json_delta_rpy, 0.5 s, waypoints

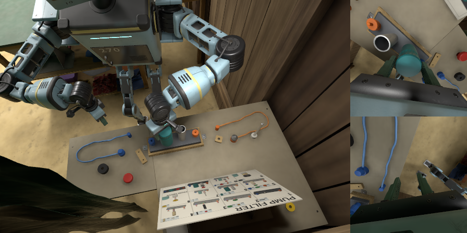R 399 -101 85, 1 0 -100, -72 -70 -1, 44. L 496 204 133, 1 1 -100, 61 -79 0, 66. Base. Camera 839 288 889, -48 -4 -87, 1 100 -6

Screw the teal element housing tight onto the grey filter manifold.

{"right": {"position": {"x": 0.0, "y": -0.1, "z": -0.1}}, "left": {"rotation": {"roll": -0.7, "pitch": -0.2, "yaw": 67.5}}}
